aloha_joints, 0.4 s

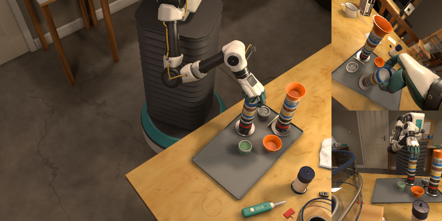R joints 9 27 128 13 -100 30, 430 -339 968, -1 0 -100, 95 -32 -1, 50, tips 15 14 124, 24 79 125, 6 79 125, -11 43 56, -22 41 51. Torso joints 367. Base. Camera 524 -1347 2257, -25 52 -82, 92 39 -3
[0.155, 0.474, 2.233, 0.229, -1.740, 0.521, 0.52, 0.015, 0.014, 0.124, 0.024, 0.079, 0.125, 0.006, 0.079, 0.125, -0.011, 0.043, 0.056, -0.022, 0.041, 0.051, 0.367, 0.000, 0.000, 0.000]

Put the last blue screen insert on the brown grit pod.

[0.133, 0.498, 2.231, 0.243, -1.714, 0.538, 0.36, 0.016, 0.028, 0.122, 0.023, 0.071, 0.124, 0.006, 0.071, 0.124, -0.011, 0.043, 0.056, -0.021, 0.040, 0.052, 0.367, 0.000, 0.000, 0.001]
